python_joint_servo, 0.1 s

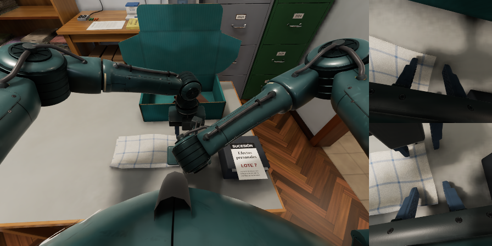R joints 91 14 -118 123 49 -79 122, 370 -27 27, 47 -1 -88, -3 -100 -1, 46. L joints 91 4 -112 78 97 -70 -109, 457 -27 25, -3 2 -100, -2 -100 -2, 48. Torso joints 384. Base. Head -3 49. Camera 107 -4 489, 66 -3 -75, -5 -100 0
right.servo_j([1.589, 0.240, -2.060, 2.144, 0.849, -1.385, 2.127])
right.gripper.move(0.046)
left.servo_j([1.589, 0.070, -1.949, 1.361, 1.696, -1.230, -1.901])
left.gripper.move(0.048)
torso.move(0.384)
base.move(0.000, 0.000, 0.000)
head.move(-0.050, 0.849)

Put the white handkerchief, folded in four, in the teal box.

right.servo_j([1.576, 0.237, -2.069, 2.134, 0.834, -1.380, 2.130])
left.servo_j([1.578, 0.067, -1.954, 1.355, 1.687, -1.222, -1.902])
left.gripper.move(0.049)
